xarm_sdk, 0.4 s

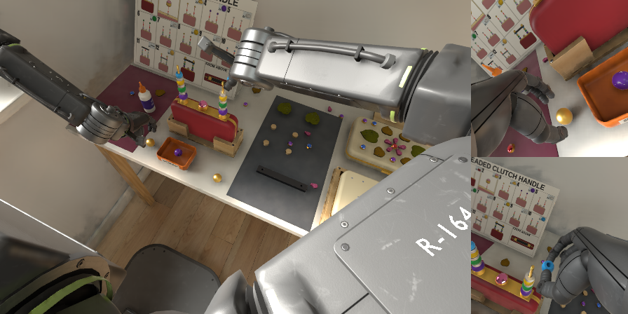R 531 -53 261, 1 42 -91, 100 -1 0, 5, tips 15 26 90, 16 49 92, 6 37 53, -9 35 47, -18 35 43. L 426 166 41, -1 0 -100, -99 -17 1, 45, tips 13 -11 104, 20 -68 105, 6 -68 105, -8 -34 55, -18 -33 50. Base. Camera 149 -220 644, 47 17 -87, 41 -91 4
right.set_servo_cartesian([530.7, -52.9, 260.7, 179.8, -24.8, 89.8])
right.set_gripper_position(53)
right.move_thumb(14.6, 25.8, 89.9)
right.move_index(16.5, 49.2, 91.9)
right.move_middle(5.7, 37.4, 53.1)
right.move_ring(-8.8, 35.0, 47.3)
right.move_little(-18.2, 34.8, 43.2)
left.set_servo_cartesian([425.7, 166.4, 41.3, 179.5, -0.1, -80.3])
left.set_gripper_position(477)
left.move_thumb(12.7, -10.5, 104.3)
left.move_index(19.9, -68.4, 104.9)
left.move_middle(5.6, -68.2, 105.3)
left.move_ring(-8.4, -33.7, 55.3)
left.move_little(-17.9, -32.9, 49.9)
base.move(0.0, 0.0, 0.0)

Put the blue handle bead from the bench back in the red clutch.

right.set_servo_cartesian([531.3, -46.0, 259.4, 179.6, -24.8, 89.8])
right.set_gripper_position(0)
right.move_thumb(15.2, 31.5, 87.8)
right.move_index(16.5, 41.3, 86.9)
right.move_middle(5.7, 37.5, 53.1)
right.move_ring(-8.9, 35.2, 47.0)
right.move_little(-17.7, 34.0, 43.7)
left.set_servo_cartesian([425.5, 165.8, 41.4, 179.5, 0.0, -80.3])
left.set_gripper_position(478)
left.move_thumb(12.7, -10.1, 104.4)
left.move_index(19.7, -68.9, 104.9)
left.move_middle(5.2, -68.7, 104.6)
left.move_ring(-8.4, -33.6, 55.3)
left.move_little(-17.8, -33.0, 49.7)
base.move(0.1, 0.0, 0.0)
